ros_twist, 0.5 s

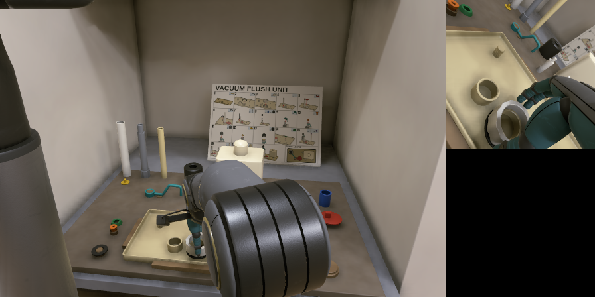R 358 133 57, -1 0 -100, 97 25 -1, 63, tips 13 1 105, 18 77 106, 3 77 106. Base. Camera -223 -5 541, 91 12 -40, 13 -99 0

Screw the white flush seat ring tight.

twist: {linear: {x: -0.004, y: -0.003, z: -0.003}, angular: {x: -0.01, y: 0.02, z: 1.91}}
gripper: {position: 0.063}
thumb: {thumb_x: 0.000, thumb_y: 0.000, thumb_z: 0.000}
index: {index_x: 0.000, index_y: 0.000, index_z: 0.000}
middle: {middle_x: 0.000, middle_y: 0.000, middle_z: 0.000}
cmd_vel: {linear: {x: 0.000, y: 0.000}, angular: {z: 0.000}}
